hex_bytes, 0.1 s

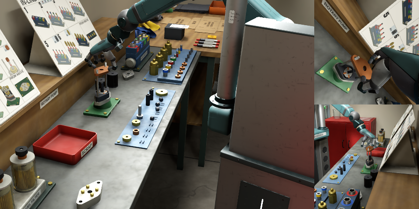R -189 516 1395, 6 98 20, -96 0 29, 31, tips 15 16 109, 16 78 108, 6 46 63. Base. Camera 1472, 1 42 91, 100 -3 0

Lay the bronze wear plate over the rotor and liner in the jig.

82E7FF8C3800800800D7B800800800800800800800800800800800800
